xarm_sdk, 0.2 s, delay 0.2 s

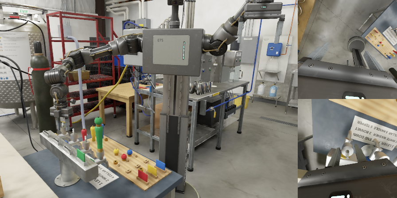R 490 -509 195, 0 0 -100, -8 100 0, 42. L 493 397 671, 0 0 -100, 0 -100 0, 110. Base. Camera 1350 267 655, -92 -30 -26, -31 95 1
right.set_servo_cartesian([489.9, -508.6, 194.9, 179.9, 0.1, -175.5])
right.set_gripper_position(323)
left.set_servo_cartesian([493.3, 396.8, 671.0, 180.0, 0.0, 0.0])
left.set_gripper_position(850)
base.move(0.0, 0.0, 0.0)

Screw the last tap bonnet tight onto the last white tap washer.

right.set_servo_cartesian([489.7, -508.7, 194.6, 179.9, 0.1, -118.3])
left.set_servo_cartesian([493.1, 396.8, 671.0, 180.0, 0.0, 0.0])
base.move(0.1, 0.0, 0.0)
